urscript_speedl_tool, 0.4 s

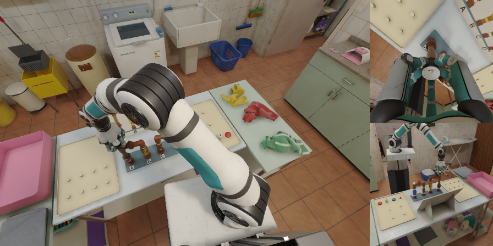R -341 716 373, 0 100 0, 97 0 26, 36, tips 0 -24 147, 23 -7 146, 15 21 146, -16 22 147, -26 -8 146. Base. Camera 977, 0 82 57, 100 0 0

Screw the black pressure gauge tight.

speedl(in_tool([-0.001, -0.002, 0.000, 0.00, 0.00, 1.20]), a=5)
rq_move(220)
set_thumb([0.000, 0.000, 0.000])
set_index([0.000, 0.000, 0.000])
set_middle([0.000, 0.000, 0.000])
set_ring([0.000, 0.000, 0.000])
set_little([0.000, 0.000, 0.000])
set_base([0.000, 0.000, 0.000])
